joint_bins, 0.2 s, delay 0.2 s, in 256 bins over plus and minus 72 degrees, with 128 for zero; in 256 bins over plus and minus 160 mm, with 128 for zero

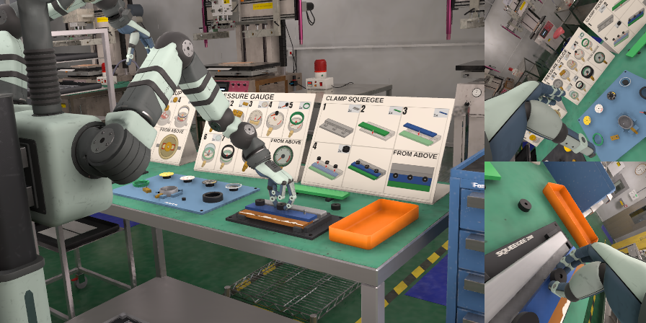R joints 136 -9 -1 107 33 -25 75, 485 -312 847, 0 0 -100, 10 -99 0, 20, tips 13 22 104, 20 54 105, 5 55 106, -8 35 48. L joints 170 17 56 86 74 -42 -28, 442 124 1218, 0 0 -100, -100 0 0, 81, tips 13 10 103, 18 -89 104, 3 -89 105, -11 -90 102. Torso joints 627. Base. Camera -610 -1126 1298, 74 63 -24, 64 -77 -6

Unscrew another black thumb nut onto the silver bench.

133 139 119 137 107 152 82 15 127 126 128 128 128 128 128 128 128 128 128 128 128 128 128 128 128 128 128 255 128 128 128 128 128 128 128 128 128 128 128 128 128 128 128 128
